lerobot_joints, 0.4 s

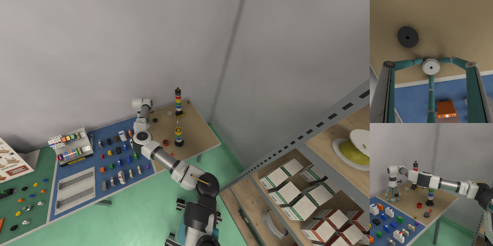R joints 106 12 103 60 77 80 18, 646 -618 12, 0 0 -100, -3 100 0, 55, tips 0 -33 199, 30 17 199, -30 17 199. Torso joints 234. Base. Head -74 53. Camera 132 -80 948, 17 -58 -80, -96 -28 0
{"j1.pos": 105.7, "j2.pos": 12.3, "j3.pos": 103.5, "j4.pos": 60.2, "j5.pos": 76.6, "j6.pos": 80.3, "j7.pos": 17.8, "grip.pos": 32, "thumb_x.pos": 0.0, "thumb_y.pos": -33.4, "thumb_z.pos": 199.2, "index_x.pos": 29.9, "index_y.pos": 17.3, "index_z.pos": 199.5, "middle_x.pos": -29.8, "middle_y.pos": 17.3, "middle_z.pos": 199.4, "t1.pos": 234.0, "forward.pos": 0.0, "left.pos": 0.0, "turn_left.pos": 0.0, "pan.pos": -73.8, "tilt.pos": 52.9}

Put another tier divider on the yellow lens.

{"j1.pos": 105.8, "j2.pos": 12.2, "j3.pos": 103.5, "j4.pos": 60.3, "j5.pos": 76.6, "j6.pos": 80.2, "j7.pos": 17.7, "grip.pos": 17, "thumb_x.pos": 0.0, "thumb_y.pos": -19.3, "thumb_z.pos": 196.2, "index_x.pos": 12.5, "index_y.pos": 7.3, "index_z.pos": 195.5, "middle_x.pos": -12.6, "middle_y.pos": 7.5, "middle_z.pos": 195.5, "t1.pos": 233.9, "forward.pos": 0.1, "left.pos": -0.1, "turn_left.pos": 0.0, "pan.pos": -73.7, "tilt.pos": 52.9}
